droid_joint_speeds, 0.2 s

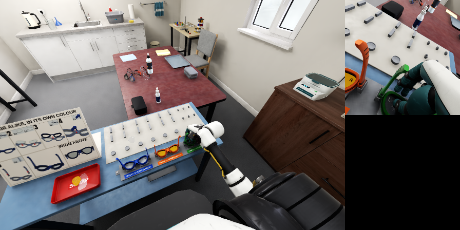R joints -6 23 109 28 -64 11, 421 -295 39, 0 19 -98, 100 0 0, 11, tips 15 33 125, 24 58 126, 6 59 126, -10 40 66, -21 39 59. Torso joints 462. Base. Head -23 47. Camera 63 -35 714, 63 -26 -73, -39 -92 0

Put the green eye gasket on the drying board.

[0.00, 0.00, 0.00, 0.00, 0.00, 0.00, 0.99, 0.000, 0.013, 0.003, 0.000, -0.020, 0.001, 0.000, -0.021, 0.001, 0.000, 0.000, 0.000, 0.000, 0.000, 0.000, 0.000, 0.000, 0.000, 0.00, 0.00, 0.00]
